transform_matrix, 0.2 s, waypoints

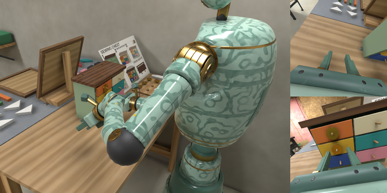R 475 96 127, 99 8 -12, 8 -100 0, 50. L 435 330 125, 71 6 -70, 8 -100 0, 41. Base. Camera -162 887 716, 43 -76 -49, -86 -51 5
right matrix: 0.116 0.079 0.990 0.475 0.013 -0.997 0.078 0.096 0.993 0.004 -0.117 0.127; gripper: 0.050
left matrix: 0.702 0.081 0.707 0.435 0.056 -0.997 0.058 0.330 0.710 -0.001 -0.705 0.125; gripper: 0.041
base: 0.000 0.000 0.000

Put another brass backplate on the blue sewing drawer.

right matrix: 0.238 0.070 0.969 0.461 -0.001 -0.997 0.072 0.061 0.971 -0.018 -0.237 0.120
left matrix: 0.702 0.081 0.708 0.434 0.056 -0.997 0.058 0.329 0.710 -0.001 -0.704 0.125
